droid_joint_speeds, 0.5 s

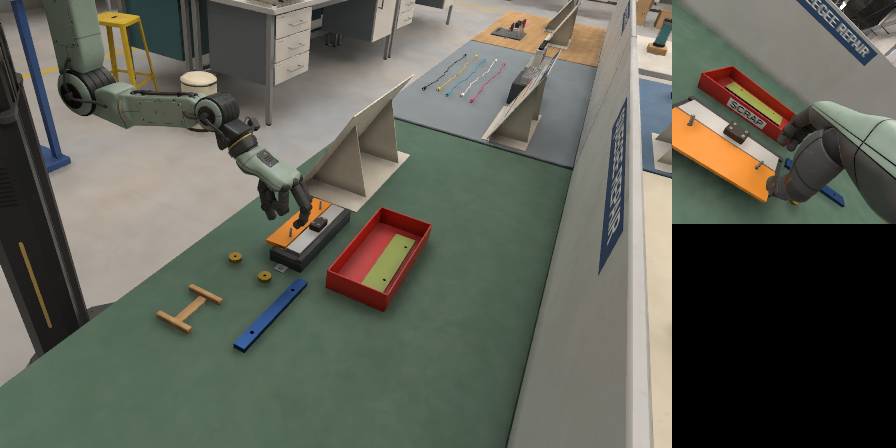R joints 46 -6 108 -5 -55 6, 427 -359 108, 10 -14 -98, 61 -77 18, 54, tips 19 20 149, 31 92 150, 8 92 150, -13 50 71. Torso joints 825. Base. Camera 118 -1179 712, 38 72 -57, 91 -41 10

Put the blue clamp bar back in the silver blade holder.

[0.45, -0.07, -0.22, 0.65, 0.90, -0.78, 0.53, 0.000, 0.000, 0.000, 0.000, 0.000, 0.000, 0.000, 0.000, 0.000, 0.000, -0.002, 0.011, 0.000, 0.000, 0.000, 0.000]
